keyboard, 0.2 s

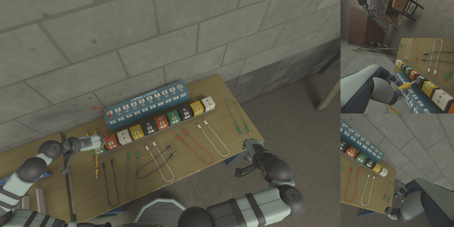R 239 681 178, 0 100 0, 5 0 100, 15, tips 13 20 104, 12 59 106, 5 36 62, -8 34 55. L -350 725 244, -7 92 39, -97 2 -23, 2, tips 14 -29 104, 14 -49 104, 6 -37 53, -9 -36 46. Base. Camera 1915, -6 89 46, 100 6 0

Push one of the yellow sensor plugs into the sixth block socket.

R> x1 L> d18 r40 s10 i8 q1 j2 x2 thumb 0 1 1 index 0 -1 1
